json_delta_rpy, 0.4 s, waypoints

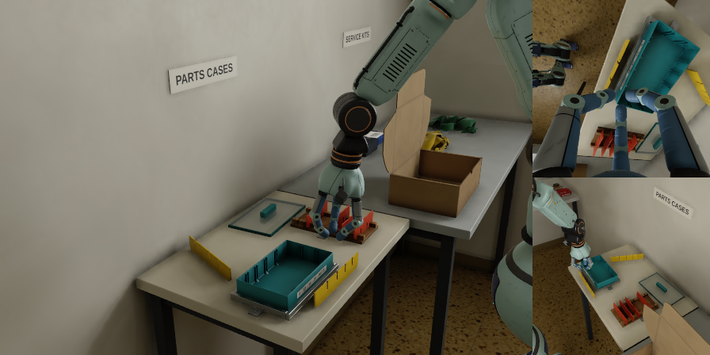R 359 204 138, 13 7 -99, 99 -10 12, 18, tips 0 -18 146, 14 8 145, -14 8 145. Base. Camera -63 1074 626, 52 -78 -35, -84 -55 -3

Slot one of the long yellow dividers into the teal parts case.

{"arm": {"position": {"x": -2.2, "y": 15.5, "z": -62.1}, "rotation": {"roll": -3.7, "pitch": 6.7, "yaw": 3.6}, "grip": 0.15, "thumb": {"thumb_x": 0.0, "thumb_y": -1.0, "thumb_z": 0.5}, "index": {"index_x": 2.7, "index_y": 1.5, "index_z": 0.9}, "middle": {"middle_x": -2.7, "middle_y": 1.5, "middle_z": 0.9}}}
